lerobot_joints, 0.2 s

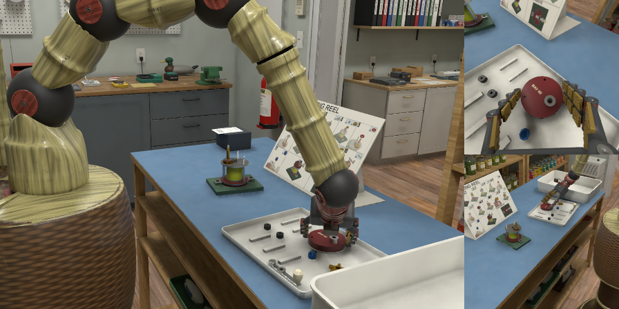R joints 42 39 34 79 66 50 37, 611 -266 33, 48 50 -72, 72 -69 0, 91. Torso joints 269. Camera -143 -969 553, 53 79 -30, 84 -55 2
{"j1.pos": 42.2, "j2.pos": 39.0, "j3.pos": 33.6, "j4.pos": 79.4, "j5.pos": 65.6, "j6.pos": 49.6, "j7.pos": 37.4, "grip.pos": 69, "t1.pos": 269.3}

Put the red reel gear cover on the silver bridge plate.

{"j1.pos": 42.2, "j2.pos": 36.8, "j3.pos": 33.2, "j4.pos": 80.9, "j5.pos": 65.1, "j6.pos": 49.8, "j7.pos": 38.7, "grip.pos": 64, "t1.pos": 269.4}
